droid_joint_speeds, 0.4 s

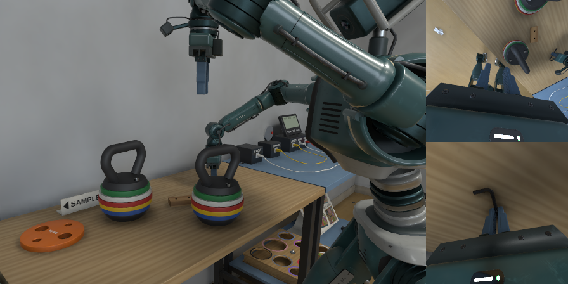R joints 93 68 -123 93 -90 61 -154, 428 -417 12, -1 -1 -100, 0 100 -1, 6. L joints 119 14 -86 83 -62 102 -107, 416 8 388, 0 -1 -100, 0 -100 1, 28. Torso joints 376. Base. Camera 304 751 412, 11 -97 -20, -99 -12 3

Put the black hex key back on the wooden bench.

[0.00, 0.00, 0.00, 0.00, 0.00, -0.01, 0.00, 0.78, 0.00, 0.00, 0.00, 0.00, 0.00, 0.00, 0.00, 0.75, 0.000, 0.000, 0.000, 0.000]
